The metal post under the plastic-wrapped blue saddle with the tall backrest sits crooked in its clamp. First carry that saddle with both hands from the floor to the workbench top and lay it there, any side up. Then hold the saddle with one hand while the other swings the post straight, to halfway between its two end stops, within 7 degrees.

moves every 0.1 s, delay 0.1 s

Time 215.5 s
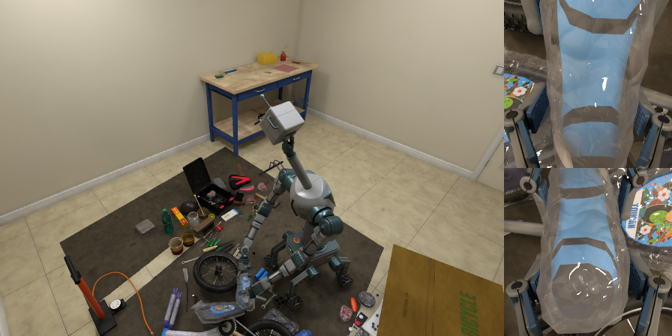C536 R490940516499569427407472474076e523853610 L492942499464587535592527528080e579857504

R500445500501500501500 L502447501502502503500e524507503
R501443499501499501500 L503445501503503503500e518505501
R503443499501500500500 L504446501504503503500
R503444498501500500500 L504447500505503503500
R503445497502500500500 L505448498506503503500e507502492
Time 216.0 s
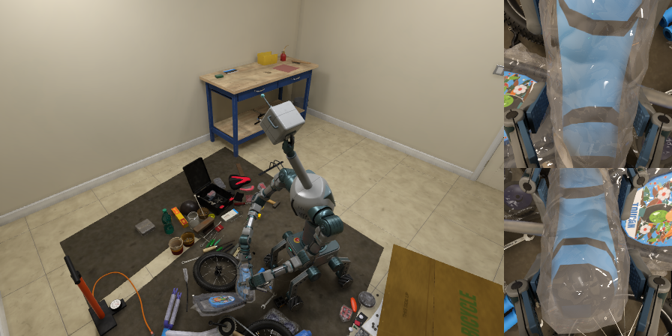C536 R491913516498574433407474473076e517847623 L493917500465585540593525529080e586859507

R504445496504499500500 L505449497508503503500e506503484
R506445495506500500500 L507451497511503503500e502502486
R507446494508500500500 L508452496512503504500
R508446492509500500500 L508452495513502504500e498500487
R509446492510500500500 L509453495514502503500e500500479
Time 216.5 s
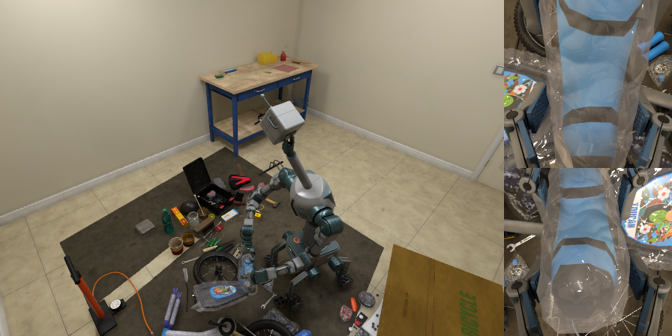C536 R495884513498585447407480471076e510843622 L497891498467577555593519531080e588860503

R510447490511500499500 L510455494515502503500e503500471
R511447489512500499500 L510455493516502504500e505500465
R512447488513501499500 L511455493517502504500e507499463
R513447487514501499500e477468450 L511455493518502504500e509497462
R513442487514501499500e473452450 L511455492518501504500e510495462
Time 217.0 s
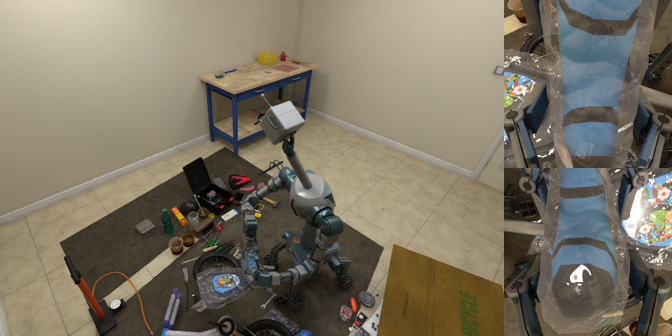C536 R500856508498597475406490469076e497833599 L503867496470557576595507532080e589860488

R514443487514501499500e475442454 L511456492518501504500e511494464
R513449487513501499500e481442460 L510461492516500503500e511494468
R511457489510500499500e489449469 L508468493513500503500e510494474
R507472494505500499500e494469484 L504481495508499503500e506496485
Re497489497 L500494498
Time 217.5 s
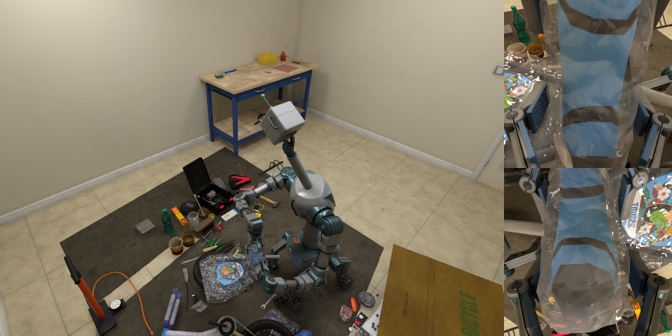C536 R506832501499600503405500470076e486802572 L509846492472532591595498530080e595856469

hold
hold
hold
R502492501 L499499499
R501488501e501492501 L498495499e501493497
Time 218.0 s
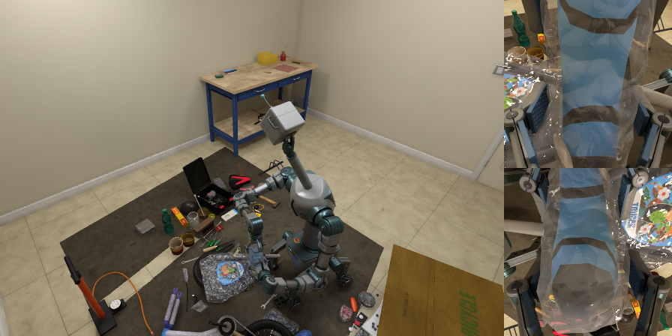C536 R506832501499600503405500469076e486802573 L509846492472532591595498530080e595857468

R501484501e503488502 L498491499500499503500e503487495
R502481501498500500500e505486502 L499488499e503484495
R502480501e505484502 L499487499499498503500e503482497
R501477501e506479502 L498484499e502479497
R502473501499500500500e506476502 L499480499e502476497
